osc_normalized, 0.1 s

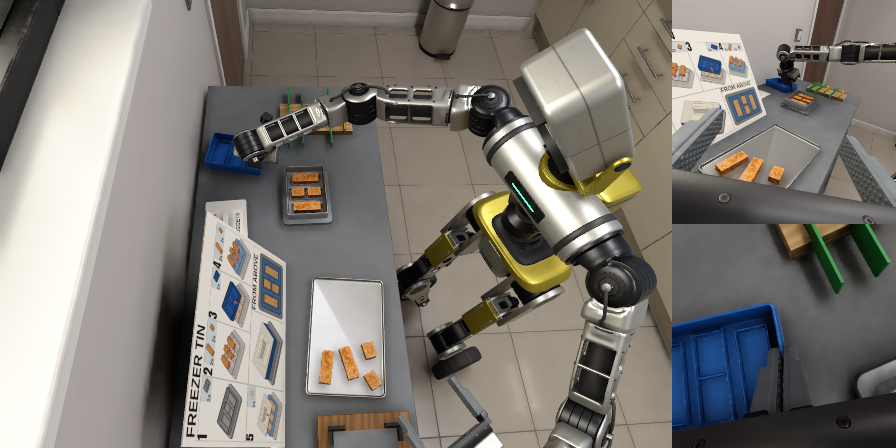R 510 -499 33, -27 -45 -85, -86 52 -1, 2. L 452 261 220, 16 -99 -7, -99 -15 -8, 110. Base. Camera 701 256 1028, -26 -42 -87, -91 40 8

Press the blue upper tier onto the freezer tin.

[0.000, 0.000, 0.000, 0.000, 0.000, 0.000, 1.00, 0.000, 0.000, 0.000, 0.000, 0.000, 0.000, -1.00, 0.000, 0.000, 0.000]
